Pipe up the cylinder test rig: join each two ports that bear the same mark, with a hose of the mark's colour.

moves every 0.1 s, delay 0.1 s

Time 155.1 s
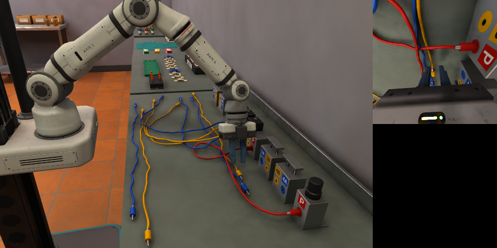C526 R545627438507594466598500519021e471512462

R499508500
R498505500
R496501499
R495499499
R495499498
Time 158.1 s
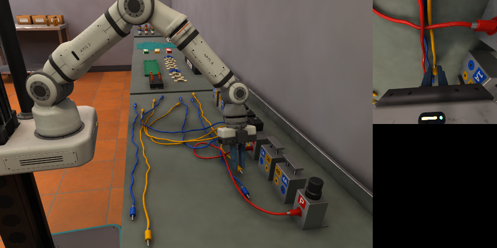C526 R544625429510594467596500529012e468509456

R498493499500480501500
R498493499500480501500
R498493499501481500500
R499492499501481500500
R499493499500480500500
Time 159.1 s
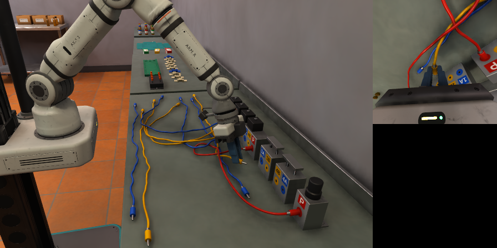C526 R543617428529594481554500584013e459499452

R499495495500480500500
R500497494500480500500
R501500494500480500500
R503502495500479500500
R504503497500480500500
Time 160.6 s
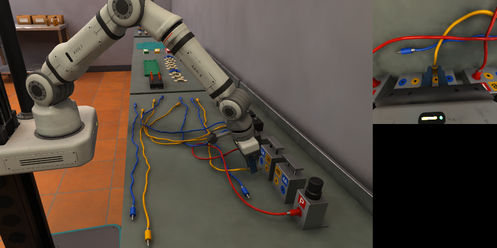C526 R555624425534594506484500599013e466510443

hold
hold
hold
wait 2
R503499500
R506499501
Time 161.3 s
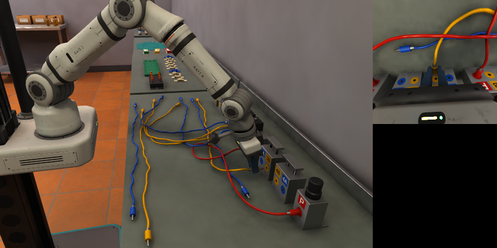C526 R556624426534594505484500599013e467511443

R509500501
R510500502
R511499502
R512500502
R513500502
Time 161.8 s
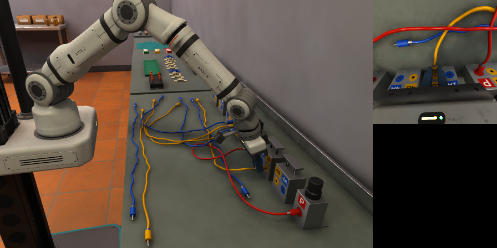C526 R560624426533594506484500599013e469513443

R515500502
R518500502
R521501503
R521501503
hold
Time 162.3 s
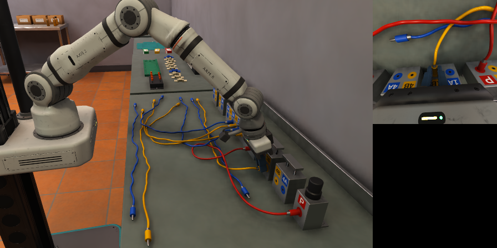C526 R562624427531595506484499599013e471516444

hold
hold
R511500501
R505500500
R500500500
R497500499
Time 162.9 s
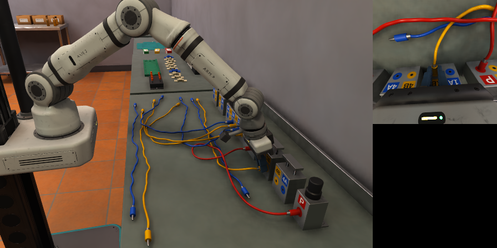C526 R562624427531595506484500599013e471516444

R496500499
hold
hold
R499499500500500500500
hold
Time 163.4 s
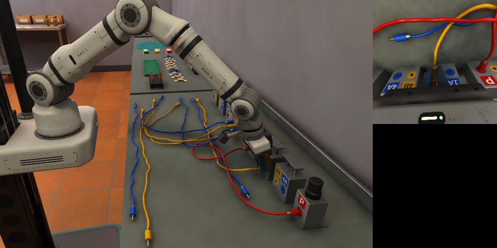C526 R562624427534594506484500599013e470514444

hold
hold
R500499500
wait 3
R499499500500500500511
hold
hold
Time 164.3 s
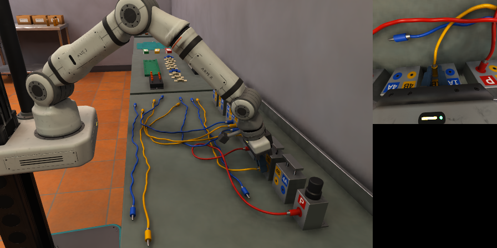C526 R562624427534594505484500599016e470514444

R500500500
hold
R497495499
R491487499
R488481497500502500500
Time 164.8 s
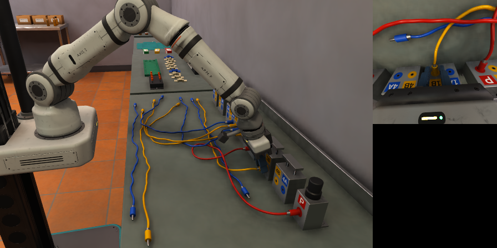C526 R562622427534594505484500599024e469514444

R487479495500506500500
R490482494500511500500
R492488494500516500500
R493493494500519501500
R493495493500520501500
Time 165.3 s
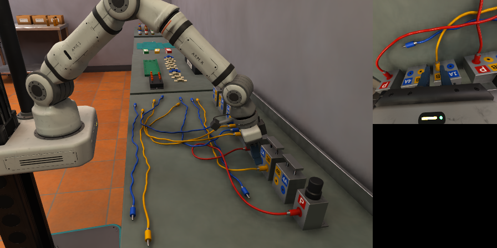C526 R556614424535594500502500600024e463506445

R494496492499520500500
R494497491499520500500
R494498491500520500500
R494498491500520500500
R495499491500520500500
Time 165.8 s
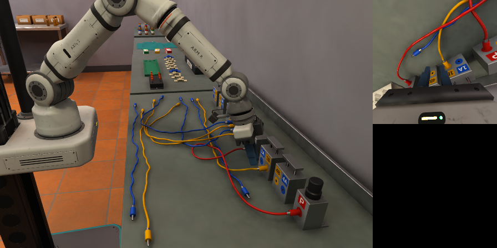C526 R553613420532594488537500593024e461503447

R495500491500520500500
R495502490500521500500
R494502490499521500500
R494502491499520500500
R495503492500520500500
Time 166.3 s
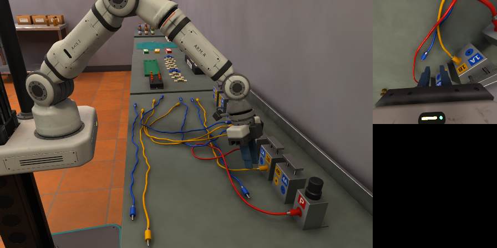C526 R550613415525594477567500574024e462504447

R495504492500520500500
R495505492500520500500
R496505492500520500500
R496506493500519500500
R496507494499517500500
